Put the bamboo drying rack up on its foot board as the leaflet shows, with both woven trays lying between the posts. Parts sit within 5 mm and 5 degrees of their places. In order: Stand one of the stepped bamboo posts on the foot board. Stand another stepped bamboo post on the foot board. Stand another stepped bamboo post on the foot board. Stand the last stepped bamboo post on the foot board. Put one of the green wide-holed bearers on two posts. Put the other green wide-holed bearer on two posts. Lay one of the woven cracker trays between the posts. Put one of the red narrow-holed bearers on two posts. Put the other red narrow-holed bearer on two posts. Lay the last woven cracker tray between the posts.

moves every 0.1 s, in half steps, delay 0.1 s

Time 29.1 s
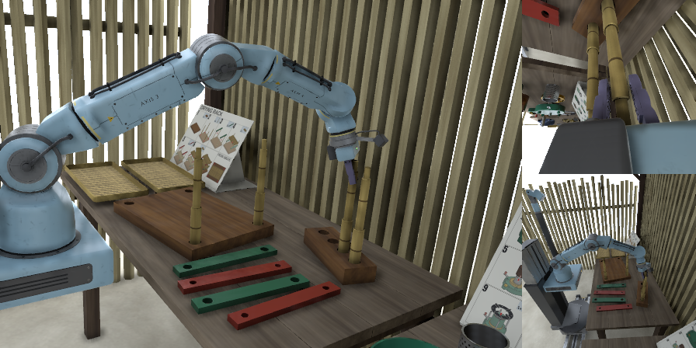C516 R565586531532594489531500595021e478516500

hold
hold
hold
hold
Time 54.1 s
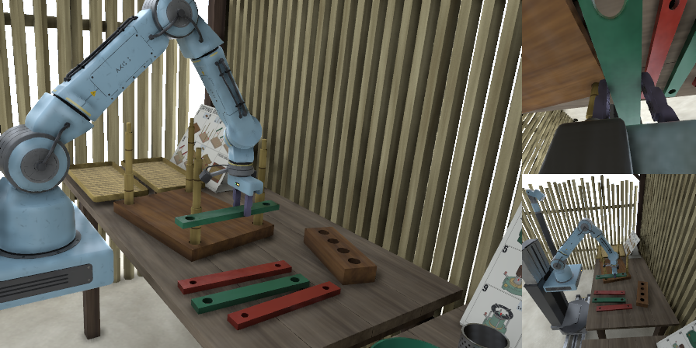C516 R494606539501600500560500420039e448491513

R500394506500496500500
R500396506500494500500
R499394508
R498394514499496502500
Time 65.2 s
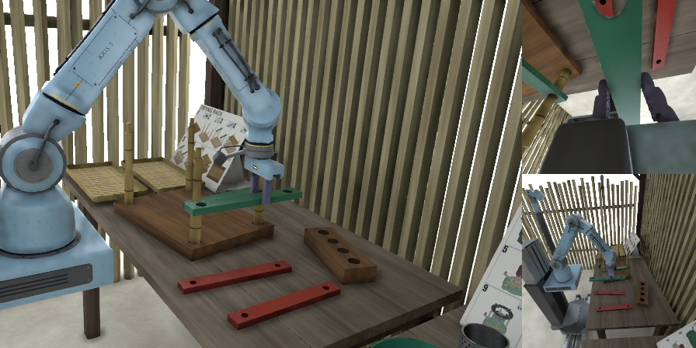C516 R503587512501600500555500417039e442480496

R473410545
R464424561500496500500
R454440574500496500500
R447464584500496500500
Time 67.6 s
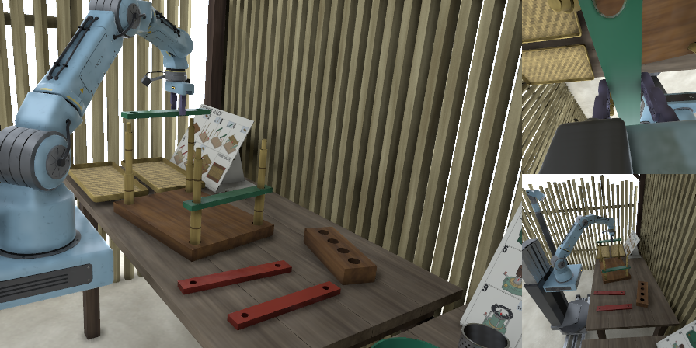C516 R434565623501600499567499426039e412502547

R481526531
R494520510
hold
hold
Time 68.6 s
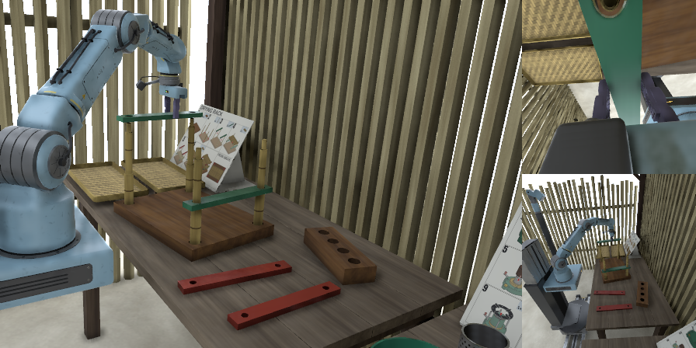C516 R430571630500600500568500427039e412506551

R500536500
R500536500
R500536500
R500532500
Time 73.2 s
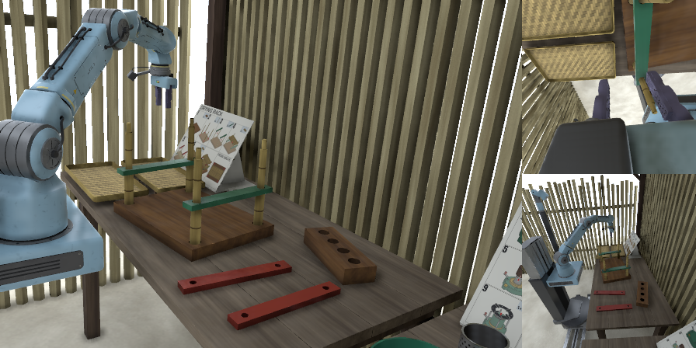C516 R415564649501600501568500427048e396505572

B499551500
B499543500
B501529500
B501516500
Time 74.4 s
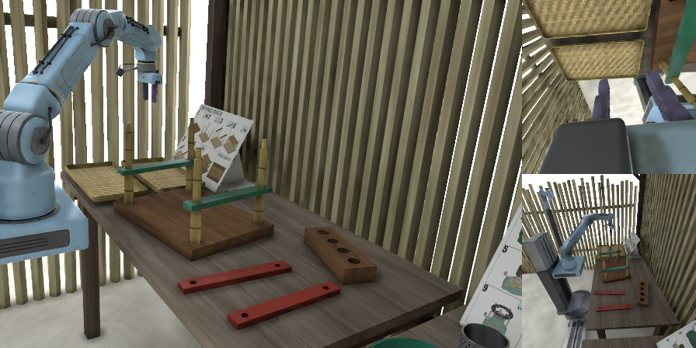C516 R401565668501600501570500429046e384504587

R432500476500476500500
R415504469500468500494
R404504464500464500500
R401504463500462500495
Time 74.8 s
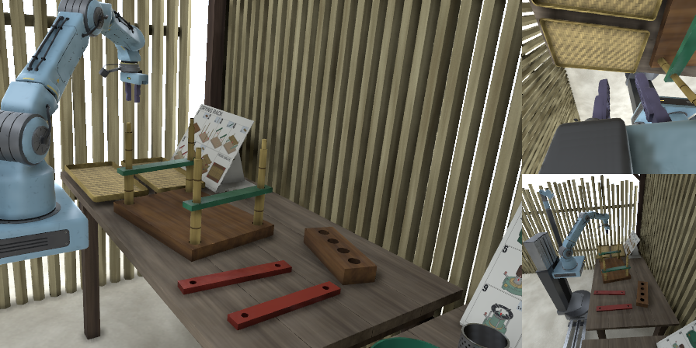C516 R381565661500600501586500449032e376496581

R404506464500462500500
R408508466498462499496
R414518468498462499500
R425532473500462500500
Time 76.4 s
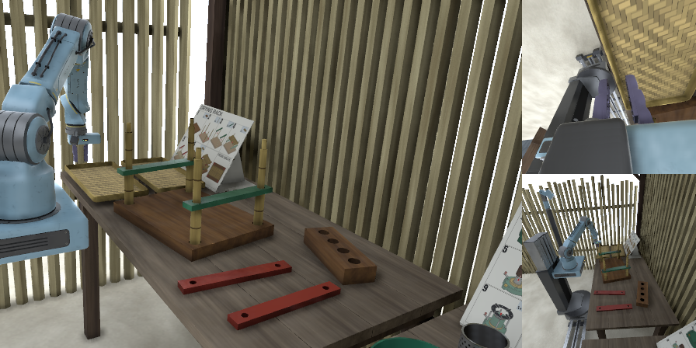C516 R347624648500600500585500553022e367513595

R496526498
R500506500502498501500
hold
hold
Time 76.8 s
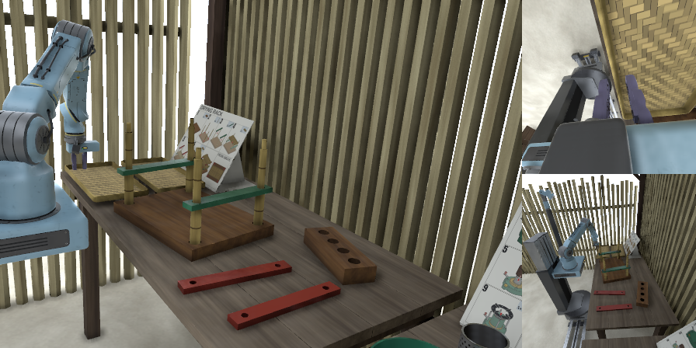C516 R346627648500600500582500557022e367515597

hold
R500516500
R501534498
R499546497498500499500
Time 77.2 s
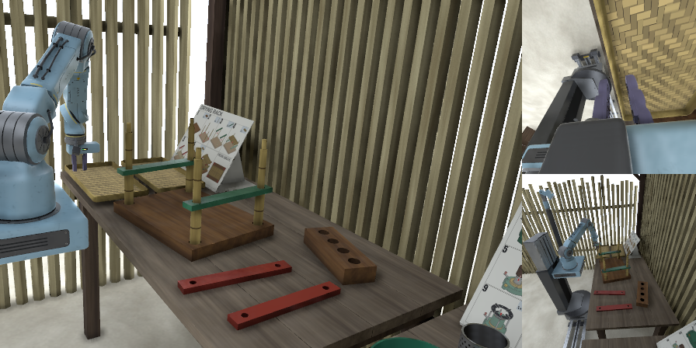C516 R346631648500600500582500557022e367517598

R498548499
R500542500
R502528501
R500514500
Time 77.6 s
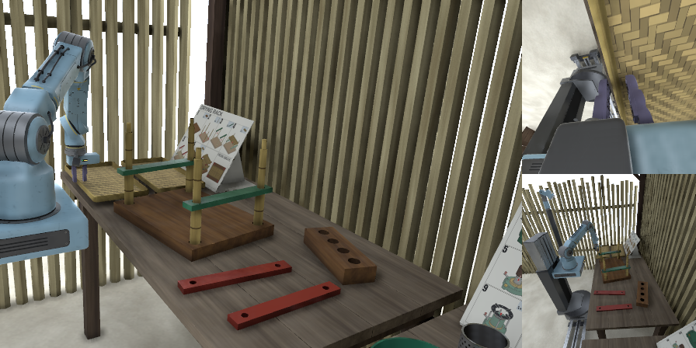C516 R346639648500600500582500557022e366523601

R500504500
hold
R500500500500500500478
R500500500
hold
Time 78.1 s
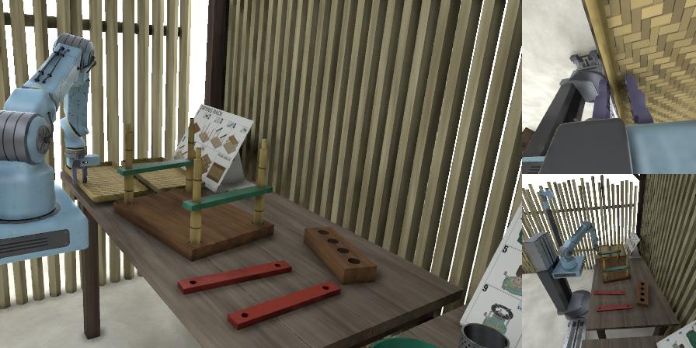C516 R346640648500600500582500557015e366524601

hold
hold
hold
hold
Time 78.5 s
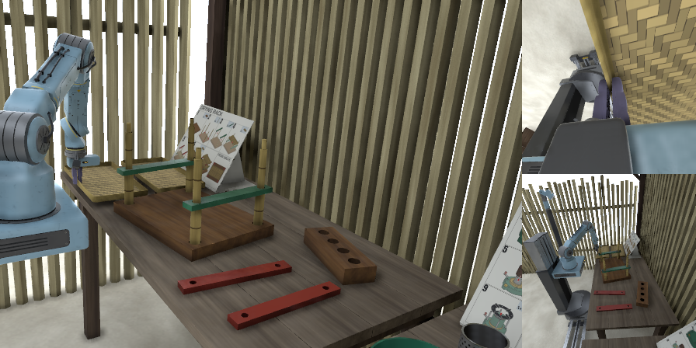C516 R346640648500600500582500557005e366524601

hold
R500480500
R500454500
R502422501
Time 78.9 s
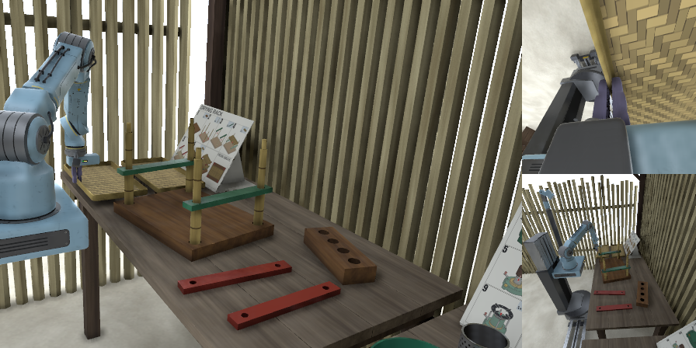C516 R346635648500600499582501557004e366521600

R500400500
R499388502501498498500
R500386500501496498500
R500388500
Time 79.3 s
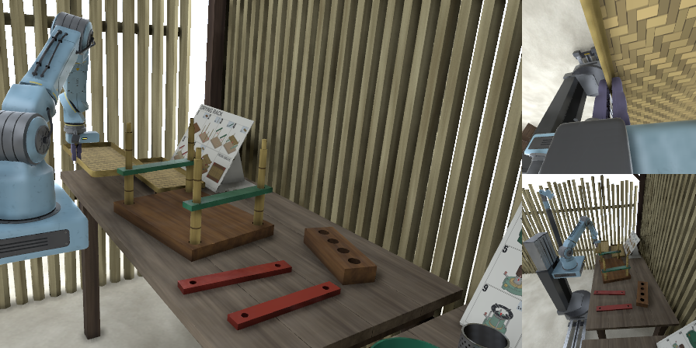C516 R346609648500600499581500558004e368506591

R500386500501496498500
R500388500
R499386502
R500386500502496501500
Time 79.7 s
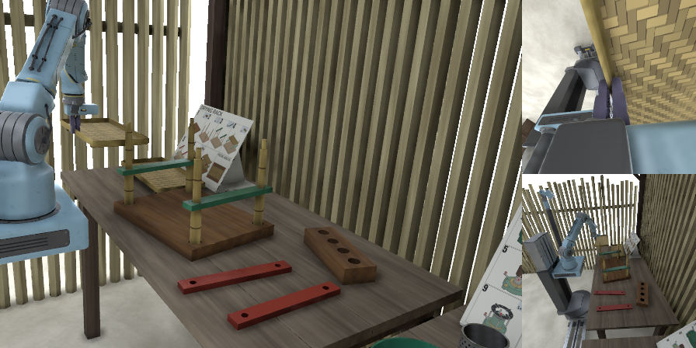C516 R346588648501600499580500559004e369495581

R506390496
R525398482501496498500
R542412468501496498500
R562440450
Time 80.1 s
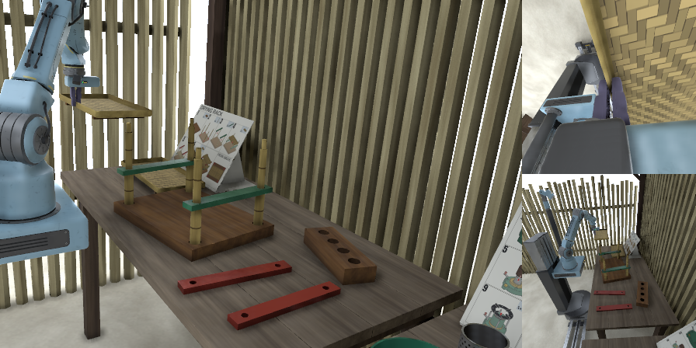C516 R351566644500600499578500562004e372485570

R580468438501498498500
R587486432501498498500
R588494430501498498500
R586498430500498500500
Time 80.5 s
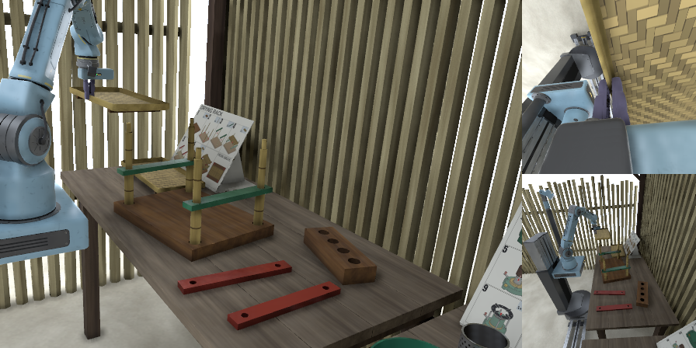C516 R369561629500600500577500563004e379476555

R586500430501496498500
R588498430
R588498430499498497500
R587498432
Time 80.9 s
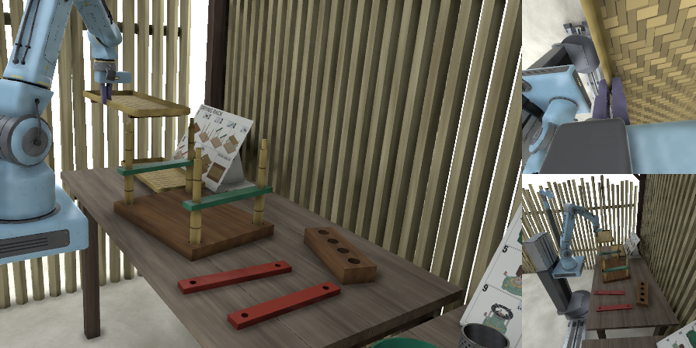C516 R390562612500600499575501566004e382471542

R588498430501498498500
R586498430501498498500
R588498430501498498500
R590498431501498498500
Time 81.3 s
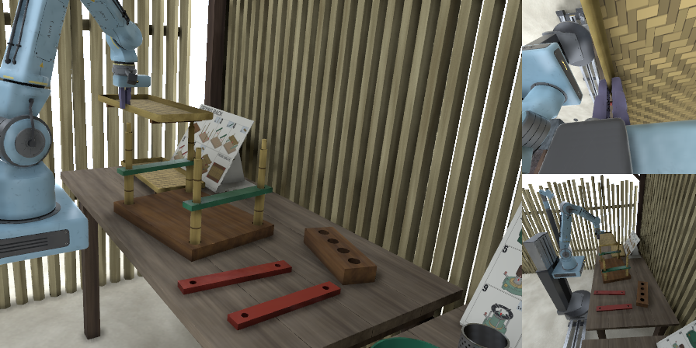C516 R407561598499600499574501567004e383468532

R587498432501498498500
R588498430501498498500
R588498430501498498500
R585498432501498498500
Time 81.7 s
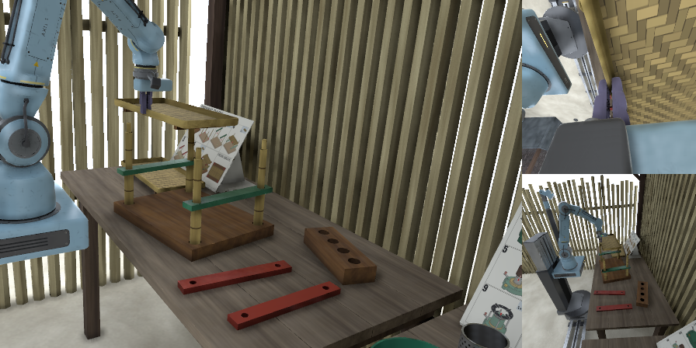C516 R426561583499600500573501568004e385468526

R581500436501498498500
R559508453
R536516472
R514512486
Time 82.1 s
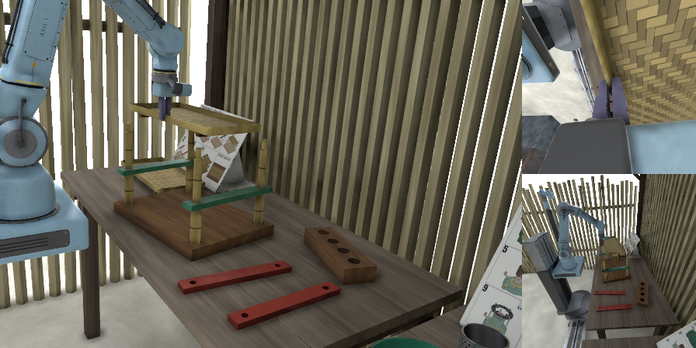C516 R440564571500600499572501569004e389468524

hold
R500498500501498498500
hold
hold
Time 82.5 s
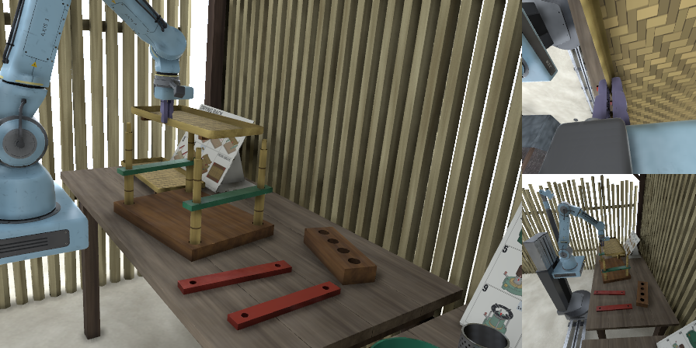C516 R440564571500600499572501570004e390468524

R499498502
R499502502
R503516503503500497500
R505534504506502496500
R503560503
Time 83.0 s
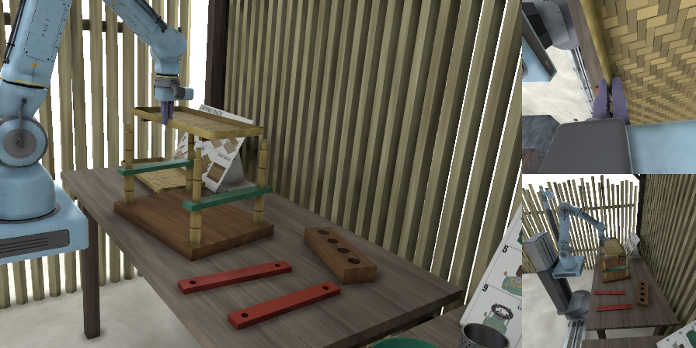C516 R440567572501600500572499570004e392469526

R502578501
R500588500
R500586500
R500580500
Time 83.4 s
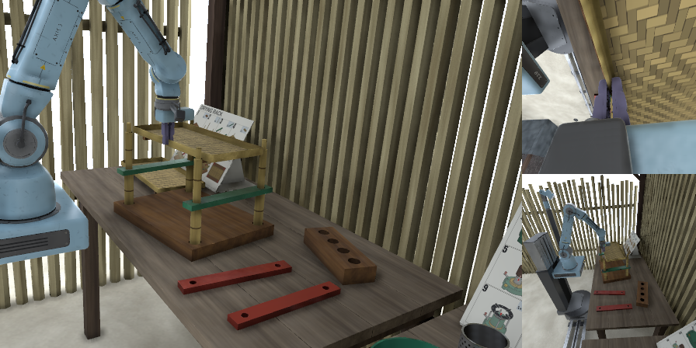C516 R440584572501600501572499569004e402474533

R500572500
R500556500
R500538500
R500518500
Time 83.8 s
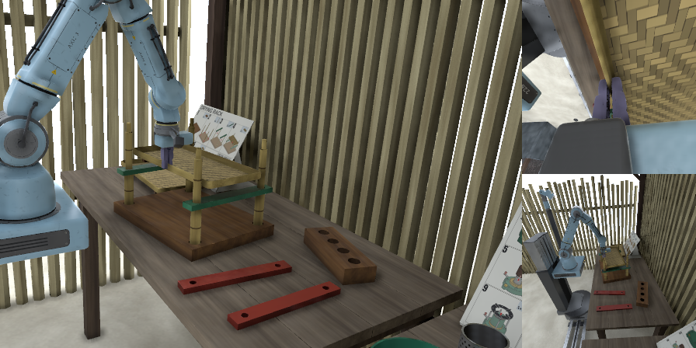C516 R440599572501600501572499569004e410479540

R500504500
hold
hold
R498502499500498500500
R499506497
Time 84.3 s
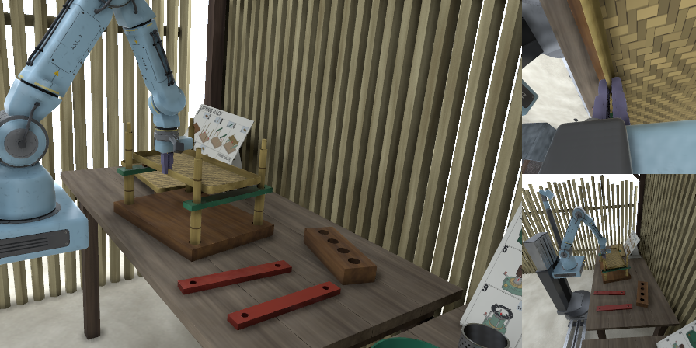C516 R440601572501600501572499569004e411480540

R501512498
R500516500
R500518500
R500516500
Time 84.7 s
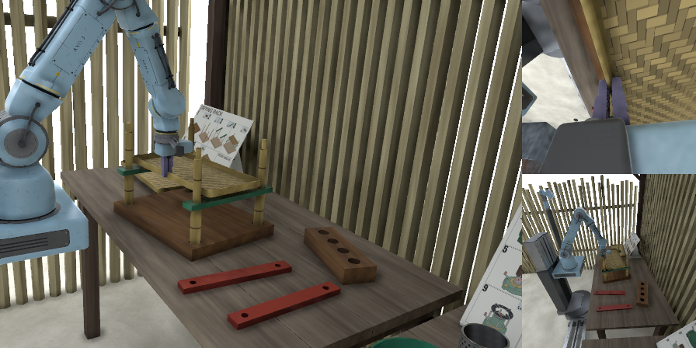C516 R440604572501600500572499570004e413481542

R500510500
hold
hold
R500502500500500500516
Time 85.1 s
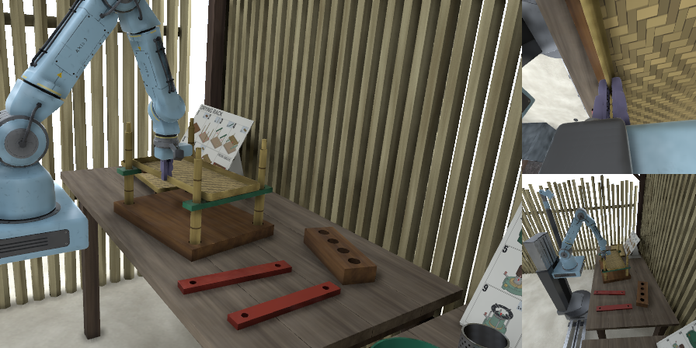C516 R440605572501600500572499570004e413482543

hold
hold
hold
hold
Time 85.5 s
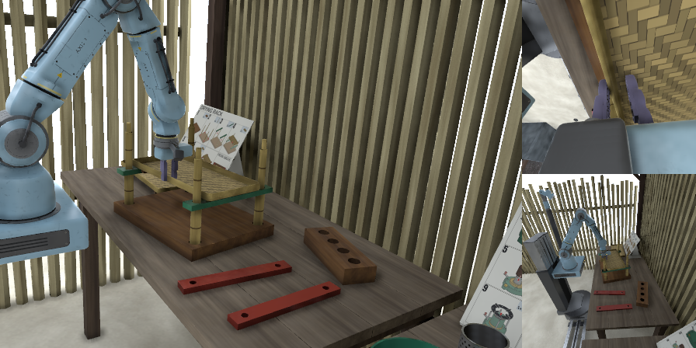C516 R440606572501600500572499570022e414482543

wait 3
R497480497
R496458494
R496428494
R496406498
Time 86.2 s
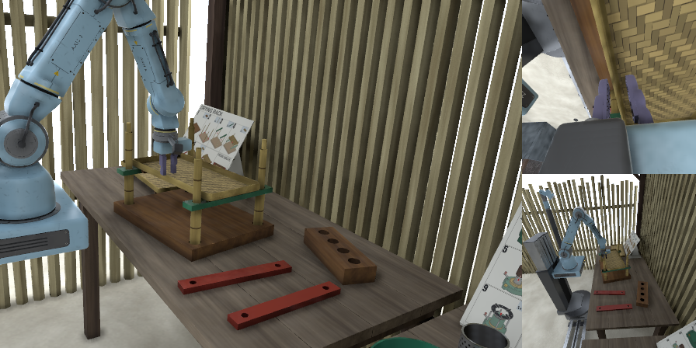C516 R440597571501600501572499570022e408477537

R494396498
R497394497
R503394493499502502500
R512402486499506502506
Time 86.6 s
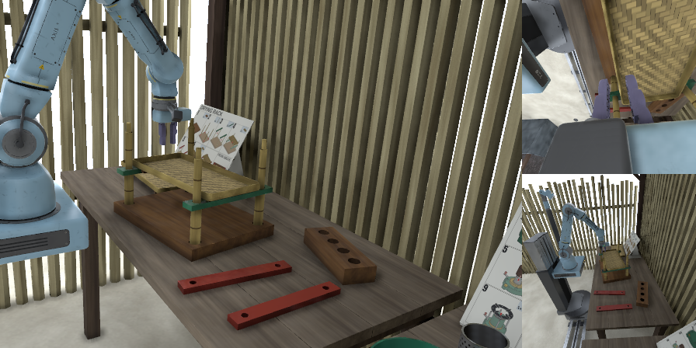C516 R439574570501600501572499569022e393469526

R538434466500518500500
R564472446500532500510
R578496437499538502500
R579504436499538502505
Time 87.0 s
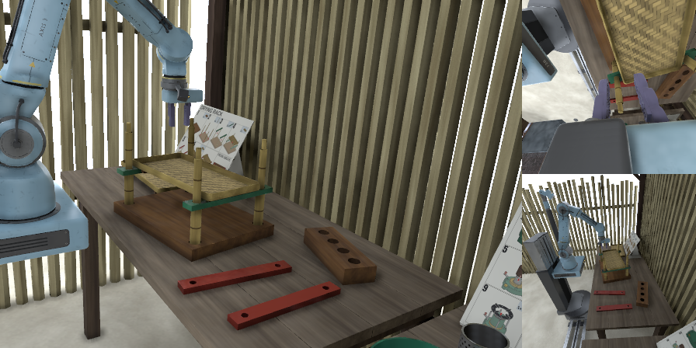C516 R451565559501600501585499553033e393469522

R576504437500536500500
R577504435498538499504
R576510438498538499500
R573516440500538500503
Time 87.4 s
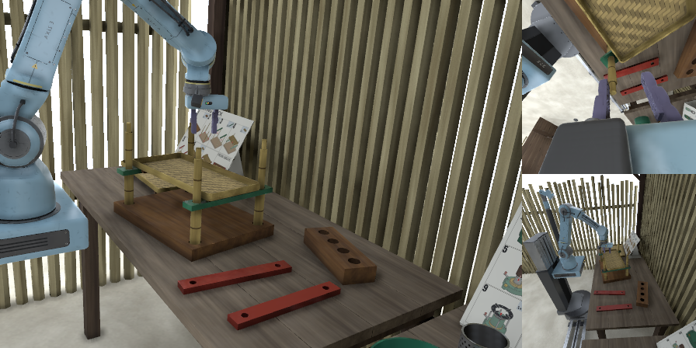C516 R470566544501600500597499523044e402471521

R566522445500536500500e547520507
R560532449500536500500
R555544456500536500500
R550554458500538500503
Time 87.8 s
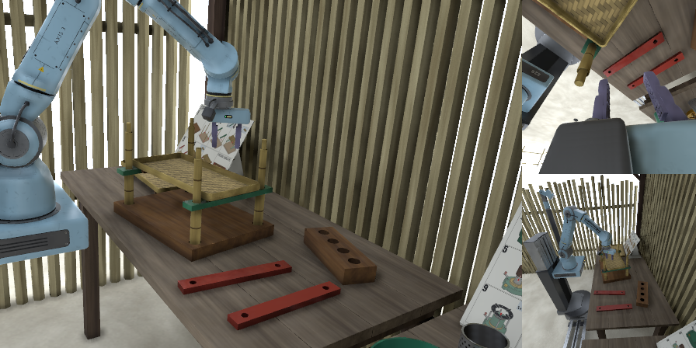C516 R481573534500600500600500499045e414476522

R543564464498538499500
R537574470498536499500
R533586473500538500500
R530590476501538498500
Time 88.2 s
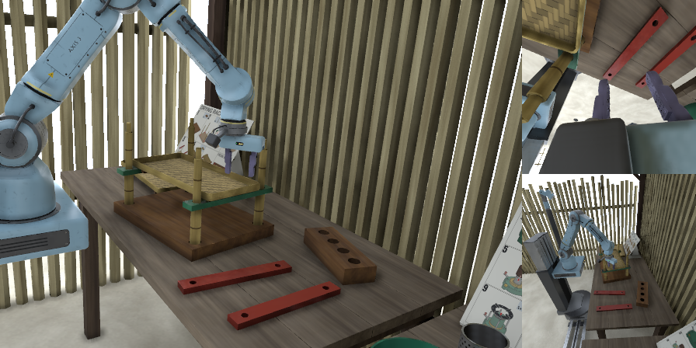C516 R490589527500600499596500470048e427485523

R527590477501536498500
R527592477500536500500
R529594477500538500500
R526592479500536500500
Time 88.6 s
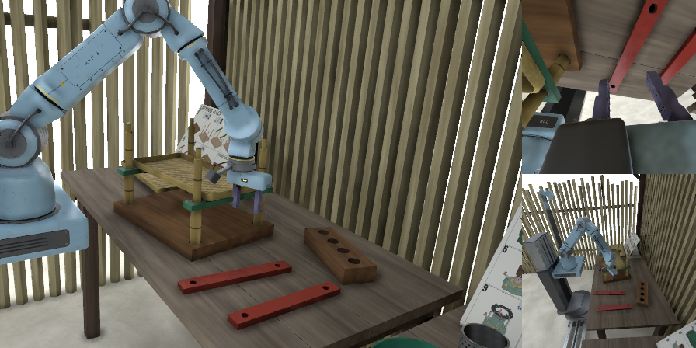C516 R496610521500600499584500445048e441497524

R527590477499536497500
R527588477499536497500
R520568482500528500500
R514546488500518500500
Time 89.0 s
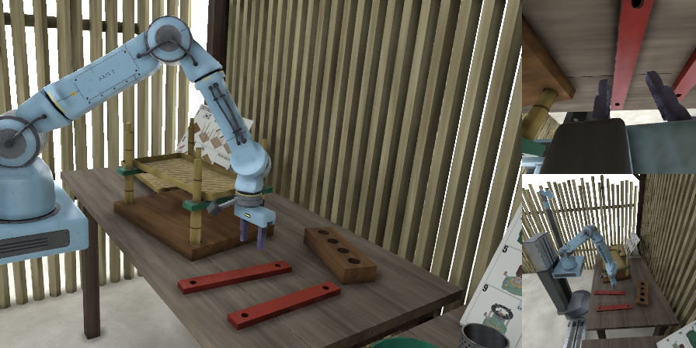C516 R501629516500600499566499425048e452511524

R507524494501510498500
hold
R500500500500500500500
hold
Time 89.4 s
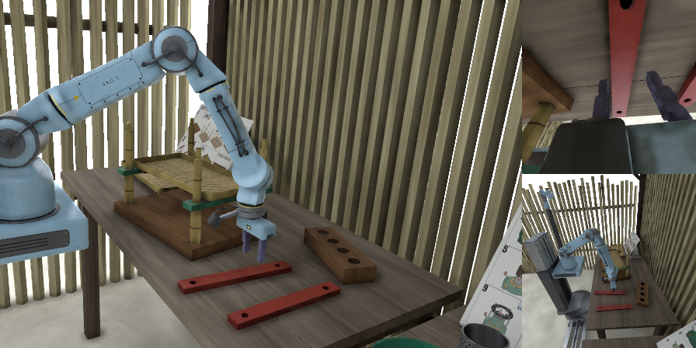C516 R502631516500600499564499423048e454514524

hold
hold
R500514500500506500500
R500530500500512500500
R500544500500516500500
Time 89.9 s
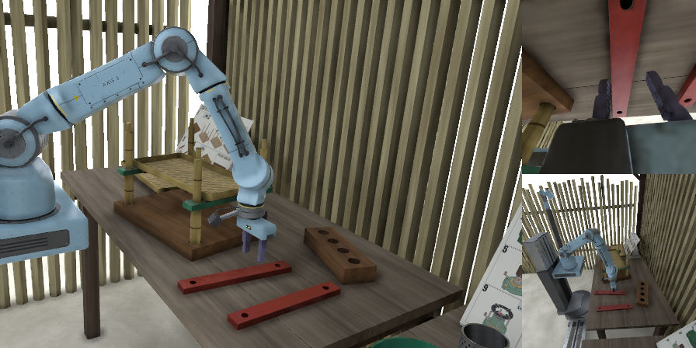C516 R502633516500600499562499421048e455516524

R498548499500520500500
R500542500500518500500
R500530500500512500500
R500514500
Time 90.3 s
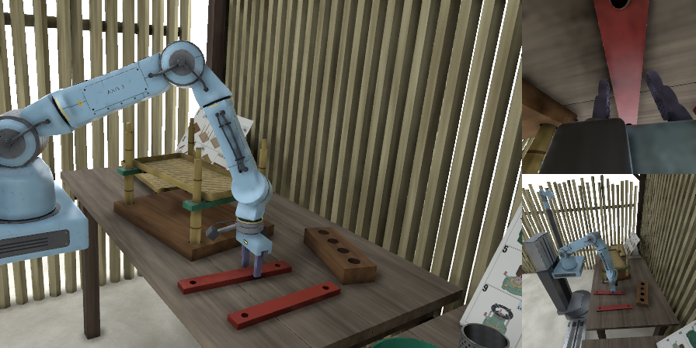C516 R502642516500600499551499414048e458523525

R500504500
hold
R500500500500500500460
R500500500500500500460
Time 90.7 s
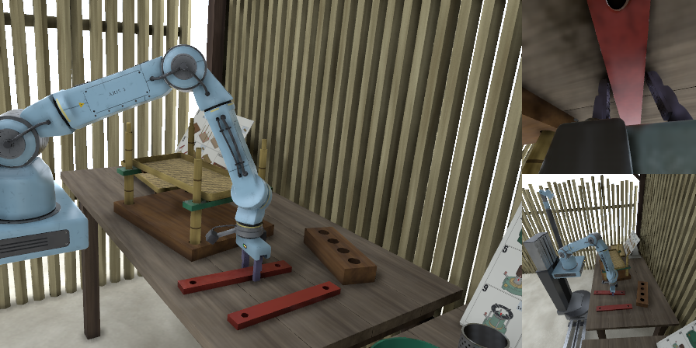C516 R502643516500600499550499413045e459523525

R500500500500500500460
R499500502500500500490
R499500502500500500490
R500500500500500500490
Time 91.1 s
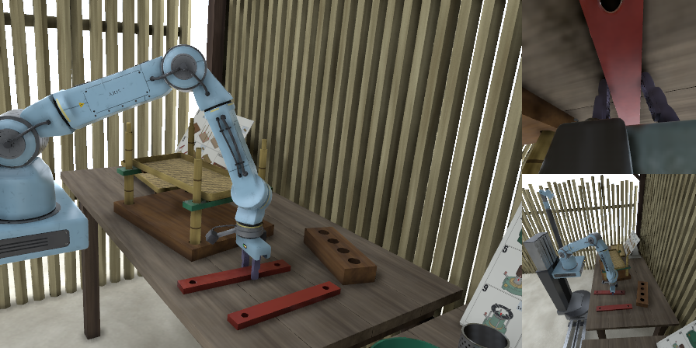C516 R502643516500600499550499413039e459523525

hold
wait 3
R500480500e491486511
R499454502
R496424509500498500500
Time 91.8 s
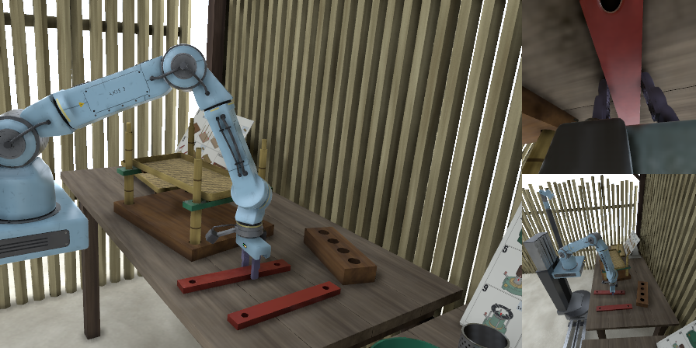C516 R502640516500600499550499413039e457520526

R495406517500496500500
R494398530500494500500
R491396537499494502500
R489396541499492502500
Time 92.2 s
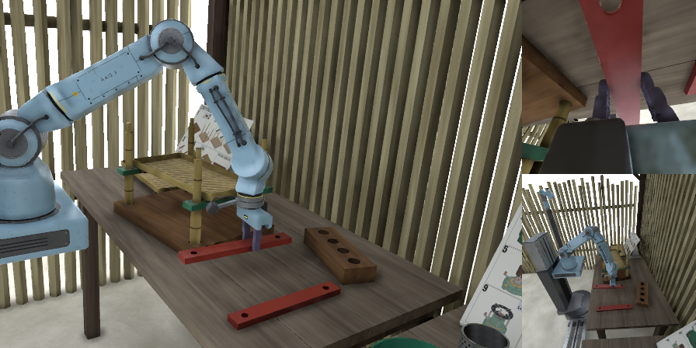C516 R500617522500600499553499415039e446505530

R491398542500492500500
R490396544500492500500
R489396541500492500500
R489400541500492500500
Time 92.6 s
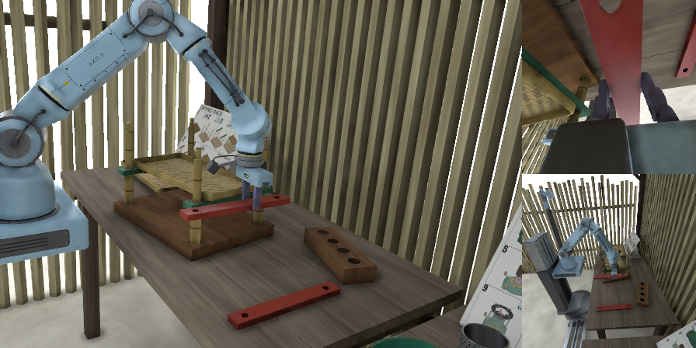C516 R499597530501600499557499418039e433492533

R491398542499492502500
R490400544499492502500e453468513
R488404549500492500500
R485422567500490500500
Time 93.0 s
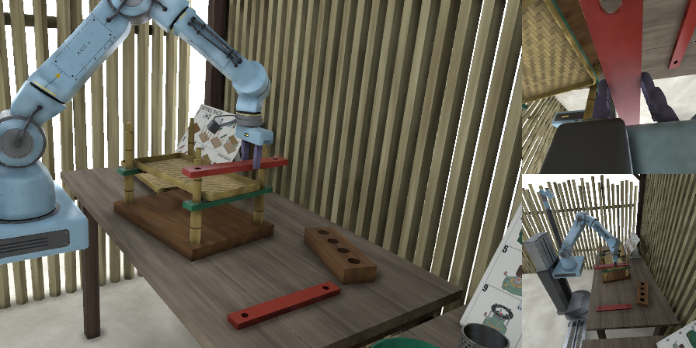C516 R496575540501600499562499421039e422485536

R482444584500490500500
R479472597500492500500
R476490598500492500500
R483514571
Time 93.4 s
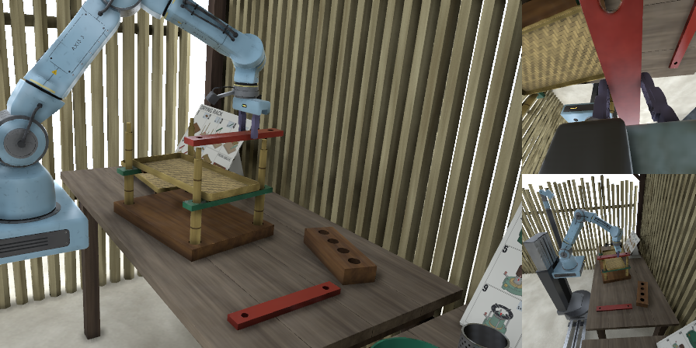C516 R492564561501600499568499426039e417484542

R493528538
R496522514
R498508504500498500500
hold
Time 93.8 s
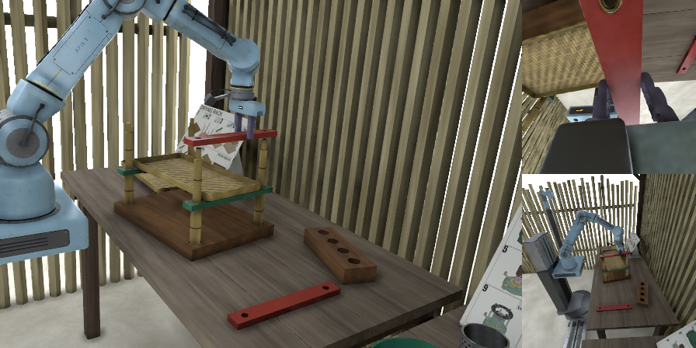C516 R490568567501600499569499427039e418485544

hold
hold
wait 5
R503502499499500502500
R503508499
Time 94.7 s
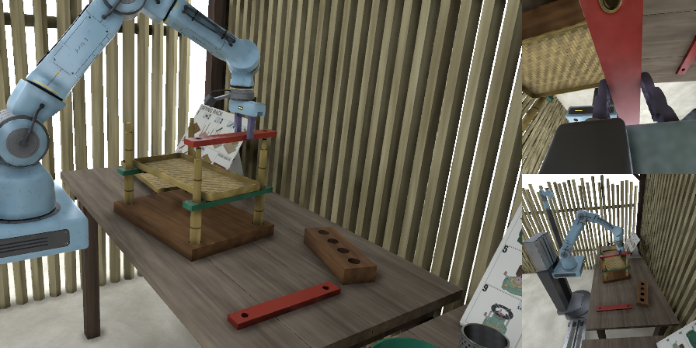C516 R491569566500600499569499427039e418485544

R500516500
R498520499
R500524500
R500526500
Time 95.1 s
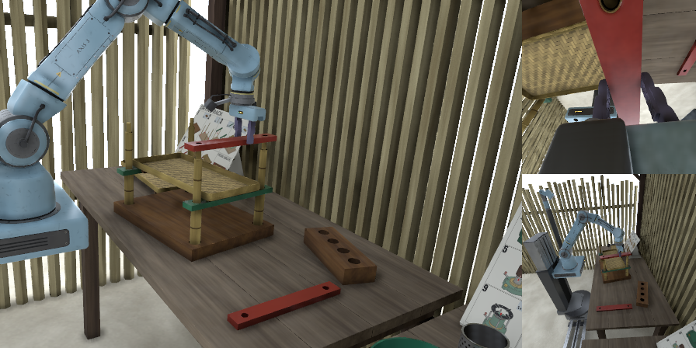C516 R491573566500600499569499427039e420487545

R500526500
R500522500
R500514500
hold
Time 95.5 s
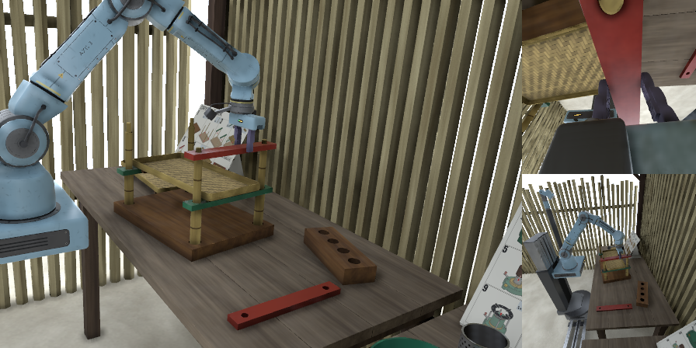C516 R491578566500600499569499427039e421488546

hold
hold
R500502500502500501510
R500500500502502501509
hold
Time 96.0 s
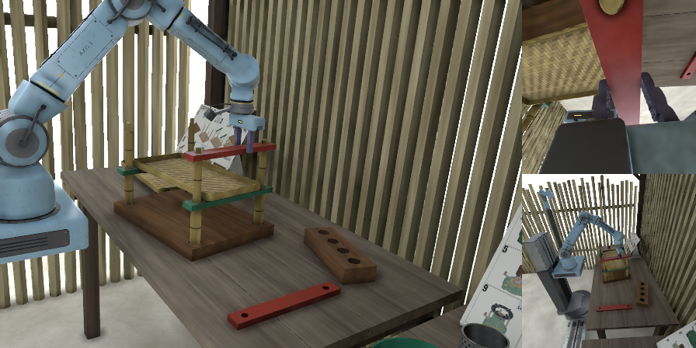C516 R491578566500600500568500427047e421488546

hold
hold
hold
R497482501
R497460501
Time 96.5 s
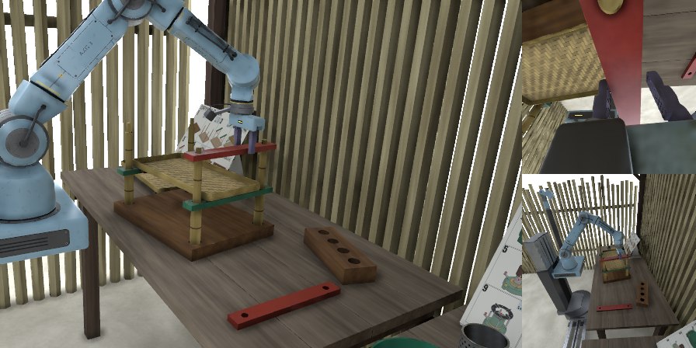C516 R491576566500600500568500427048e421487545

R505440487
R518434466500498500500
R533460438
R546492417
